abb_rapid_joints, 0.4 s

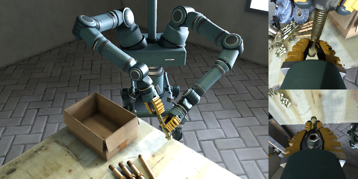R joints 28 66 48 98 94 -36 -64, 632 -33 201, 32 38 -87, -71 -51 -49, 28. L joints 36 83 42 93 136 12 101, 659 6 121, 59 -69 -41, -79 -40 -47, 16. Torso joints 58. Camera 1517 -141 933, -82 1 -57, 3 100 -3
T_ROB_R: MoveAbsJ [27.9,65.9,48.0,97.7,94.1,-35.6,-64.0], vmax, fine, tool0;
T_ROB_R: g_MoveTo 28.0;
T_ROB_L: MoveAbsJ [36.1,83.1,41.6,92.9,135.6,12.3,101.0], vmax, fine, tool0;
T_ROB_L: g_MoveTo 16.5;
Set_torso [57.9];

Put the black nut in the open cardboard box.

T_ROB_R: MoveAbsJ [28.6,66.0,48.9,98.1,93.6,-36.3,-108.5], vmax, fine, tool0;
T_ROB_R: g_MoveTo 23.3;
T_ROB_L: MoveAbsJ [36.1,83.0,41.6,93.1,135.7,12.4,101.0], vmax, fine, tool0;
T_ROB_L: g_MoveTo 7.1;
